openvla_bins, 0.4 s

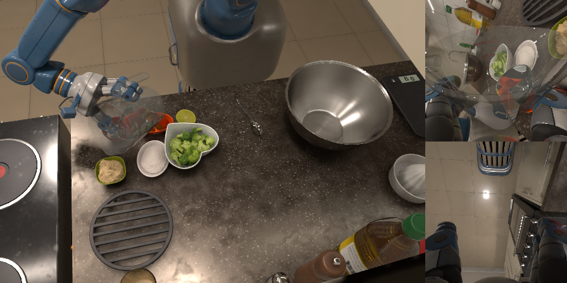R -375 -444 829, -5 52 85, 22 84 -50, 115, tips 0 -72 116, 15 70 117, -15 70 117. L -207 -70 770, 86 44 24, -49 64 59, 105, tips 0 68 117, 15 -61 118, -15 -58 119. Camera 752, 5 -52 -85

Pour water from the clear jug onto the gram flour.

128 128 128 128 128 128 255 128 128 128 128 128 128 128 128 128 129 132 129 138 133 126 199 128 128 128 127 128 128 128 128 128
